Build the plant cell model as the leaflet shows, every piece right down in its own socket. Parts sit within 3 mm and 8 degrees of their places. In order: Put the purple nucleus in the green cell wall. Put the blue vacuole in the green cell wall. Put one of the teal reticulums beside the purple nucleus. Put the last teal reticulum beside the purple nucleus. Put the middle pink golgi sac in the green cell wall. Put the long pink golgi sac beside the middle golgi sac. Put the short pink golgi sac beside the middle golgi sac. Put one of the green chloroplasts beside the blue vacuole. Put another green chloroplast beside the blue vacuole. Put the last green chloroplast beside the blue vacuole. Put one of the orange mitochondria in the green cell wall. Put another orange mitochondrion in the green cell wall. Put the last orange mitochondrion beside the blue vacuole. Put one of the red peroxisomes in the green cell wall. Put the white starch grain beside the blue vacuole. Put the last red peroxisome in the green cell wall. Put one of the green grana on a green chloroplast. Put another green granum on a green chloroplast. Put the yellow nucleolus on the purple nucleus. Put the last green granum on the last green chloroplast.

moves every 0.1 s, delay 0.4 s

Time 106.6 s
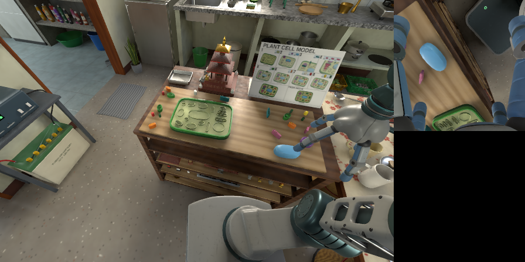C552 R602602315500600500400500501160t500407658i593500658m500593658r407500658e572546254

hold
R500497500e500497500
R500491500e500491500
R500482500e503482499
R500475500e509476497
R500472499e512474496
R500474499e507475497
R500478500e499478500
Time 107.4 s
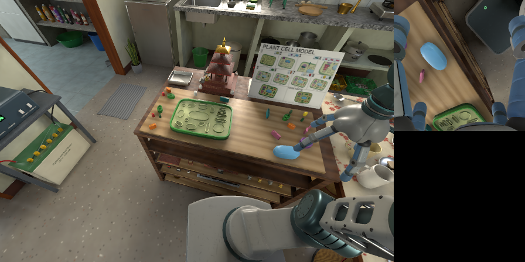C552 R602602315500600500400500501160t500407658i593500658m500593658r407500658e572547254

R500484501e485483505
Re487491504
R499498501
hold
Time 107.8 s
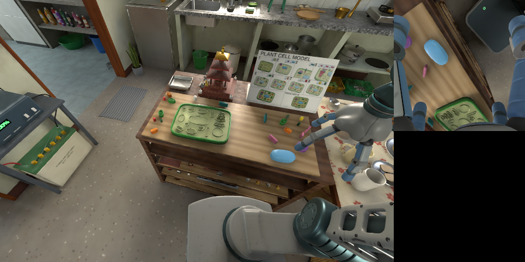C552 R602601315500600500400500501160t500407658i593500658m500593658r407500658e576546253

hold
hold
hold
B492500495
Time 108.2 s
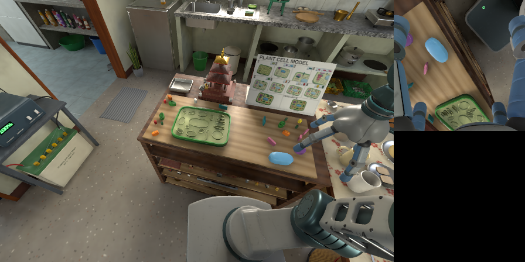C552 R602603315500600500400500501160t500407658i593500658m500593658r407500658e572546254

B477500486
B462501477
R500499496 B453501470
B451501470
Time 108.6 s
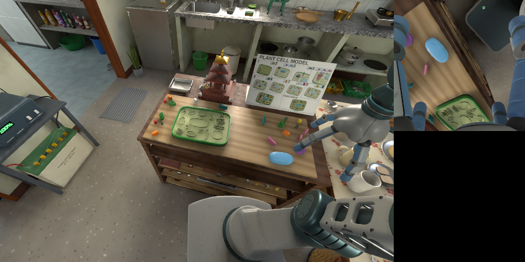C552 R602603315500600500400500501160t500407658i593500658m500593658r407500658e572546254

B456501473
B467501479
B482500489
B495500501
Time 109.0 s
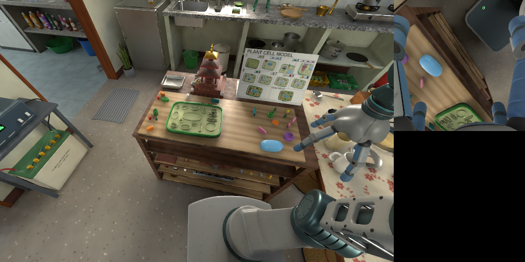C552 R602602315500600500400500501160t500407658i593500658m500593658r407500658e572546257

B501500510
B501500518
B501500526
B502500533
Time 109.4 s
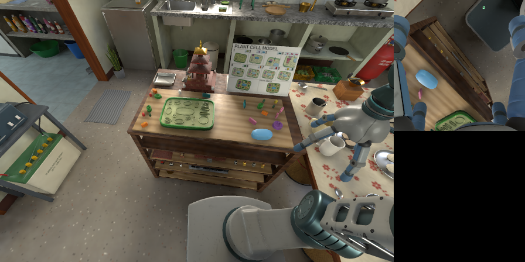C552 R602602315500600500400500501160t500407658i593500658m500593658r407500658e572546255

R499500502 B503500540
B503500546
B502500552
B502500558
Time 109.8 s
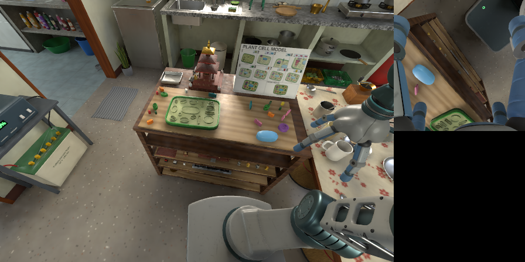C552 R602602315500600500400500501160t500407658i593500658m500593658r407500658e572546254

B503500564
B504500569
B504500573
B504500576
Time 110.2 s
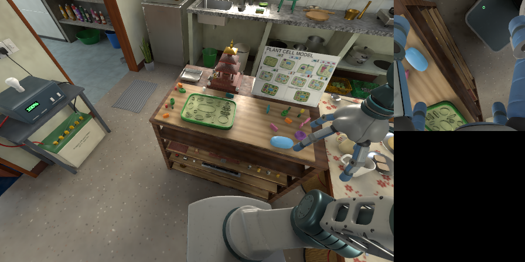C552 R602602315500600500400500501160t500407658i593500658m500593658r407500658e572546253

B504500579
B504500582
B504501583
B504501584
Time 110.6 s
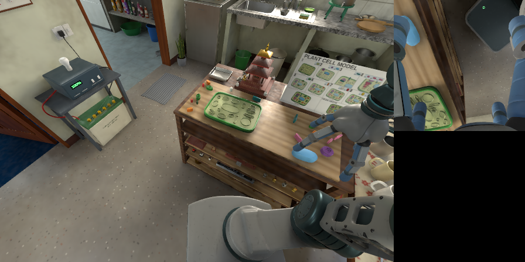C552 R602602315500600500400500501160t500407658i593500658m500593658r407500658e572546253

B504501583
B504501582
B504501580
B504500578
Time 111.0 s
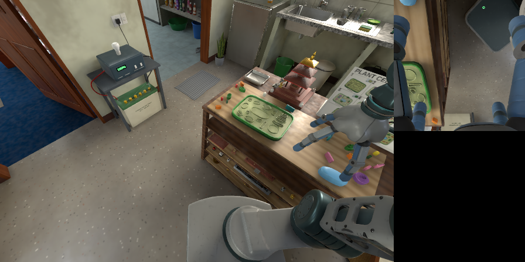C552 R602602315500600500400500501160t500407658i593500658m500593658r407500658e572546253

B504500575
B504500571
B503500567
B503500561
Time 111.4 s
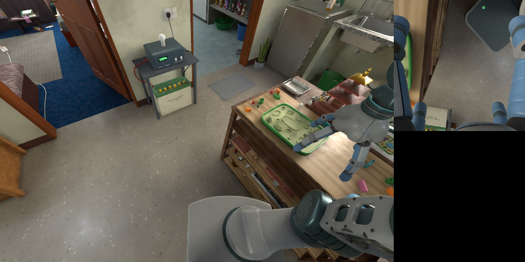C552 R602602315500600500400500501160t500407658i593500658m500593658r407500658e572546253

B503500555
B502500549
B502500543
B502500535
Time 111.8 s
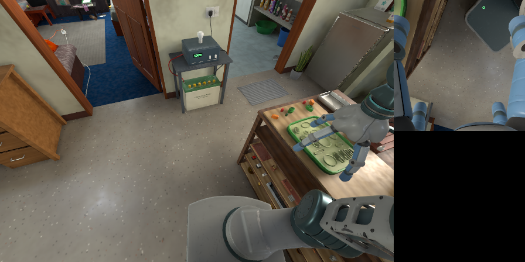C552 R602602315500600500400500501160t500407658i593500658m500593658r407500658e572546253

B501500527
B501500520
R501500499 B501500513
hold
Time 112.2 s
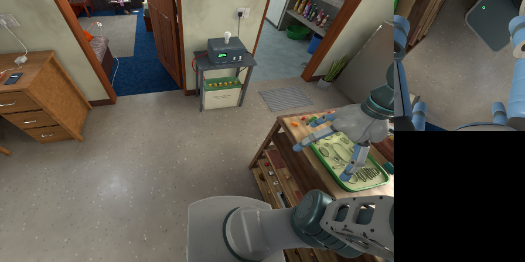C552 R602602315500600500400500501160t500407658i593500658m500593658r407500658e572546254

hold
R500500499
hold
hold
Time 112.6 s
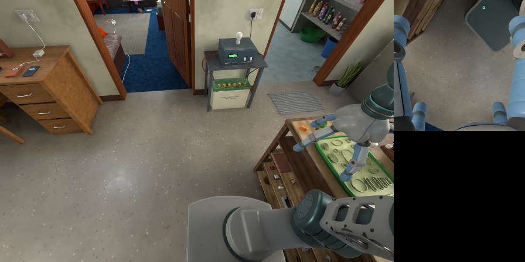C552 R602602315500600500400500501160t500407658i593500658m500593658r407500658e572546254

hold
B501500497
B503500490
B505500482
B508500474
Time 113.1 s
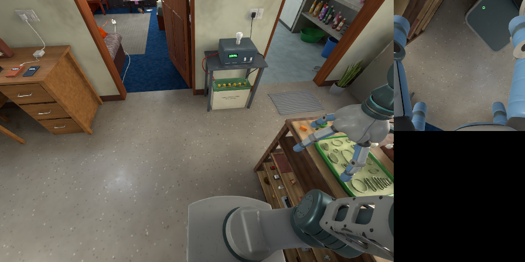C552 R602603315500600500400500501160t500407658i593500658m500593658r407500658e572546254

B510500467
B511500460
B513499454
R501500499 B515499448
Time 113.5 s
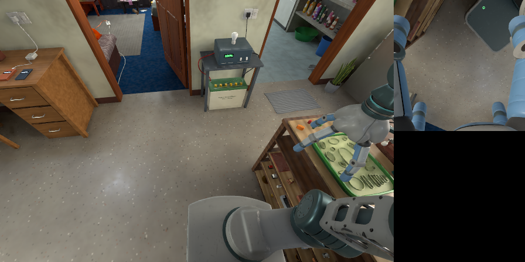C552 R602602315500600500400500501160t500407658i593500658m500593658r407500658e572546254

B517499443
B519499438
B520499433
B521499429
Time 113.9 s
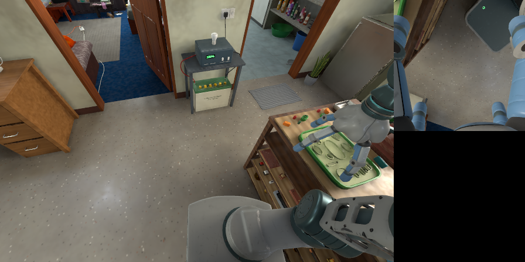C552 R602602315500600500400500501160t500407658i593500658m500593658r407500658e572546254

B522498425
B523498421
B524498420
B525498419
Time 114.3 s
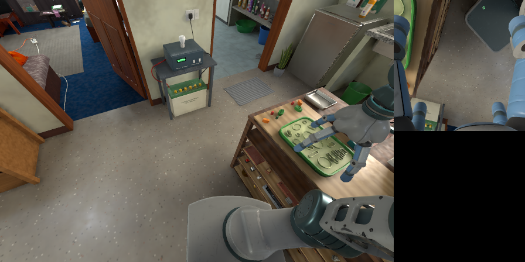C552 R602603315500600500400500501160t500407658i593500658m500593658r407500658e572546254

B525498417
B525498417
B524498418
B524498418
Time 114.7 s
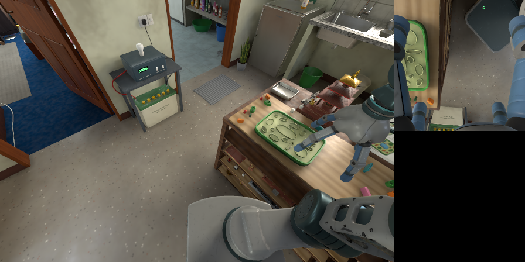C552 R602603315500600500400500501160t500407658i593500658m500593658r407500658e572546254

B524498420
B523498422
B522498425
B522498429
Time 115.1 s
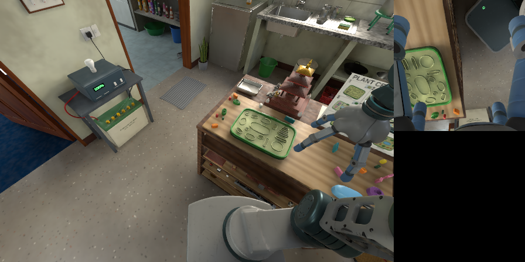C552 R602603315500600500400500501160t500407658i593500658m500593658r407500658e572546254

B520498433
B519498438
B517499443
B515499449
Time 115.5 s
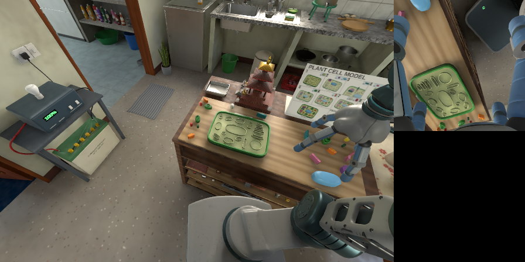C552 R602603315500600500400500501160t500407658i593500658m500593658r407500658e572546254

B514499454
B512499459
B510499466
B508499473
